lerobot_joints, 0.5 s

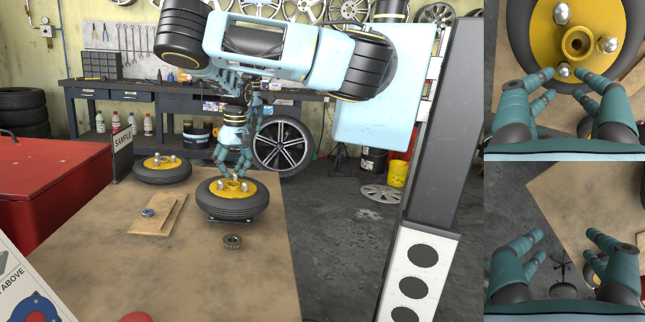R joints 103 47 -109 110 -85 78 153, 445 -167 171, 0 0 -100, 3 100 0, 58, tips 18 -37 131, 19 37 131, -19 37 131, -19 -37 131. L joints 101 27 -116 114 -90 67 136, 379 60 105, 0 0 -100, 64 77 0, 25, tips 19 21 131, 19 -20 131, -19 -20 131, -19 20 131. Torso joints 723. Base. Camera -8 779 426, 42 -84 -34, -89 -46 5
{"right_j1.pos": 103.2, "right_j2.pos": 46.5, "right_j3.pos": -108.6, "right_j4.pos": 110.2, "right_j5.pos": -84.6, "right_j6.pos": 78.2, "right_j7.pos": 153.5, "right_grip.pos": 52, "right_thumb_x.pos": 18.2, "right_thumb_y.pos": -36.9, "right_thumb_z.pos": 131.0, "right_index_x.pos": 18.6, "right_index_y.pos": 37.4, "right_index_z.pos": 131.0, "right_middle_x.pos": -18.6, "right_middle_y.pos": 37.2, "right_middle_z.pos": 131.0, "right_ring_x.pos": -18.6, "right_ring_y.pos": -36.9, "right_ring_z.pos": 130.8, "left_j1.pos": 100.6, "left_j2.pos": 27.0, "left_j3.pos": -116.0, "left_j4.pos": 114.3, "left_j5.pos": -90.3, "left_j6.pos": 66.7, "left_j7.pos": 135.7, "left_grip.pos": 22, "left_thumb_x.pos": 18.8, "left_thumb_y.pos": 20.8, "left_thumb_z.pos": 130.7, "left_index_x.pos": 18.6, "left_index_y.pos": -20.3, "left_index_z.pos": 130.8, "left_middle_x.pos": -18.6, "left_middle_y.pos": -20.2, "left_middle_z.pos": 130.9, "left_ring_x.pos": -18.6, "left_ring_y.pos": 20.3, "left_ring_z.pos": 131.0, "t1.pos": 722.9, "forward.pos": 0.0, "left.pos": 0.0, "turn_left.pos": 0.0}

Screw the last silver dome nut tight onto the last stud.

{"right_j1.pos": 103.2, "right_j2.pos": 46.5, "right_j3.pos": -108.6, "right_j4.pos": 110.2, "right_j5.pos": -84.6, "right_j6.pos": 78.2, "right_j7.pos": 153.5, "right_grip.pos": 52, "right_thumb_x.pos": 18.6, "right_thumb_y.pos": -37.7, "right_thumb_z.pos": 130.5, "right_index_x.pos": 18.6, "right_index_y.pos": 37.8, "right_index_z.pos": 130.9, "right_middle_x.pos": -18.6, "right_middle_y.pos": 37.7, "right_middle_z.pos": 131.0, "right_ring_x.pos": -18.6, "right_ring_y.pos": -37.6, "right_ring_z.pos": 130.8, "left_j1.pos": 100.4, "left_j2.pos": 27.5, "left_j3.pos": -115.9, "left_j4.pos": 114.1, "left_j5.pos": -90.2, "left_j6.pos": 67.1, "left_j7.pos": 148.1, "left_grip.pos": 21, "left_thumb_x.pos": 18.8, "left_thumb_y.pos": 18.8, "left_thumb_z.pos": 130.7, "left_index_x.pos": 18.6, "left_index_y.pos": -18.4, "left_index_z.pos": 130.8, "left_middle_x.pos": -18.6, "left_middle_y.pos": -18.3, "left_middle_z.pos": 130.8, "left_ring_x.pos": -18.6, "left_ring_y.pos": 18.0, "left_ring_z.pos": 131.1, "t1.pos": 722.9, "forward.pos": 0.1, "left.pos": 0.0, "turn_left.pos": 0.0}
